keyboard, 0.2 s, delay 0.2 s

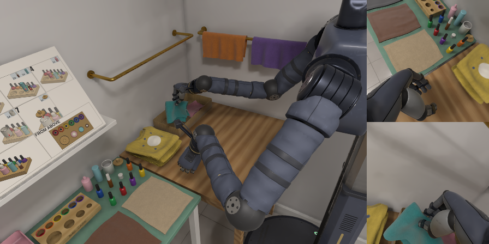R -91 654 1112, -37 92 17, -55 -36 76, 3, tips 21 32 125, 22 51 126, 3 48 126, -12 47 122, -28 49 109. L -38 726 773, 6 68 73, 62 -60 51, 32, tips 15 -23 124, 21 -70 125, 4 -70 125, -13 -70 122, -28 -73 109. Base. Camera 858, -5 58 82, 100 8 0

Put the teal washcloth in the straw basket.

R> d1 f3 w16 i5 q4 j1 x2
